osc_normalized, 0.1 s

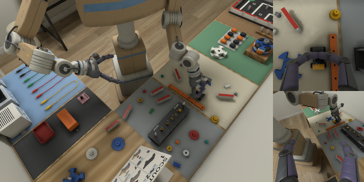R 302 -118 240, -15 82 -55, 98 8 -15, 126, tips 0 -74 146, 0 74 147. L 447 284 23, 40 24 -88, 53 -85 1, 0, tips 0 6 127, 0 -7 127. Base. Camera 827 -110 865, -52 7 -85, 26 96 -8

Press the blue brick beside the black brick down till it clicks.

[0.006, 0.003, -0.002, 0.000, 0.000, 0.000, -1.00, 0.000, 0.000, 0.000, 0.000, 0.000, 0.000, 0.005, 0.002, 0.033, 0.000, 0.000, 0.000, 1.00, 0.000, -0.028, -0.020, 0.000, 0.043, -0.029, 0.000, 0.000, 0.000]
